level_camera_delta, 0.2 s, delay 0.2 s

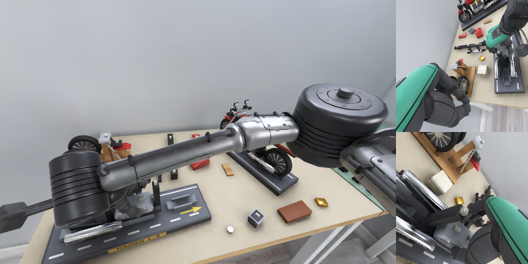R -119 354 242, 24 97 10, -31 -2 95, 31, tips 11 21 124, 22 67 125, 6 68 125, -10 43 56, -22 42 51. L -375 130 165, 0 100 0, -65 0 -76, 0, tips 15 -39 123, 18 -50 125, 6 -44 68, -10 -41 61, -22 -41 55. Base. Camera 424, 4 54 84, 100 -7 0

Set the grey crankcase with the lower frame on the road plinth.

R500504500499500500485t507536488i499484495m499483493r500500500l500500500 L500500501t500498499i500503499r500500500l500500500 B500500500
